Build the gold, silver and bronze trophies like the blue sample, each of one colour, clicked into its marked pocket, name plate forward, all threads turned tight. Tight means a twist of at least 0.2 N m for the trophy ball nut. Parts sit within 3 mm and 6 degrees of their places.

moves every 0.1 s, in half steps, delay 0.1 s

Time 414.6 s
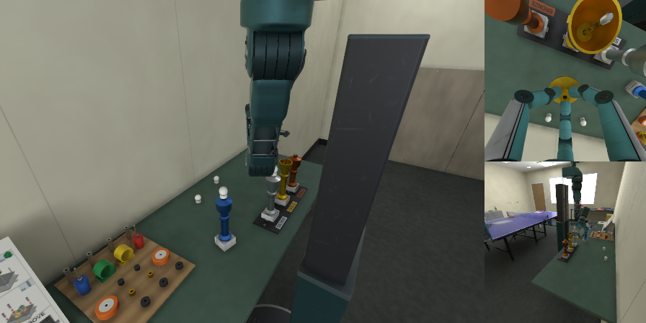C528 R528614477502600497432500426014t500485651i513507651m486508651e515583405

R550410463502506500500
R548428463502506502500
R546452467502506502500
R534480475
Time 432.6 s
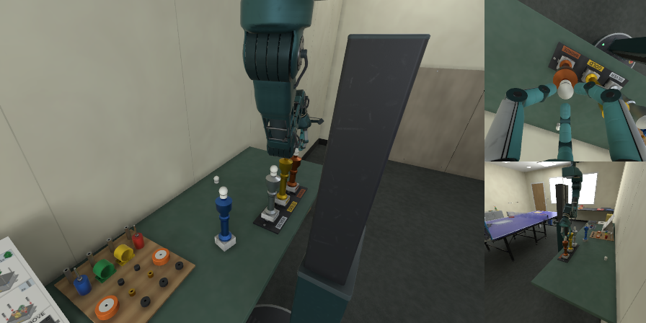C528 R566607492501600500445500417034t500475652i522513653m478513652e534573419

hold
hold
hold
Rt500506501i495497500m505497501
hold
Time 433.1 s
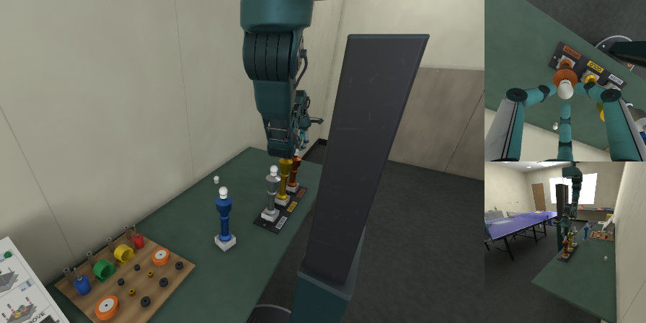C528 R566607492500600501446501416034t500475652i522513653m478513652e534573419

hold
hold
hold
hold
hold
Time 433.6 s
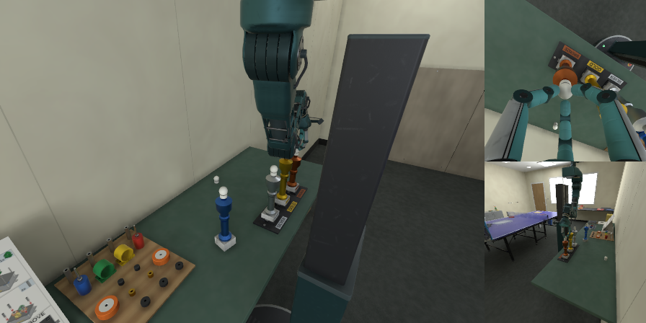C528 R566607492500600501446500416023t500480653i517510653m483510653e534573419

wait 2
R500514500
R500528500498506500500
R498524498498544500500
R498512498500586500500t500500499m501500499
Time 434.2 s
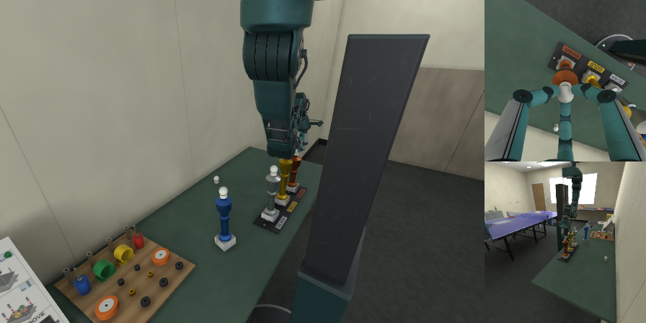C528 R566610492500600500442500418025t500480653i518510653m482511653e534574419

R498506500500608500500i498499499m502499498
R500506500498614500500t500503498i497498499m503498497
R500504500498614500500t500504498m504498498
R500504500498614500500t500505498i496497498m505497498
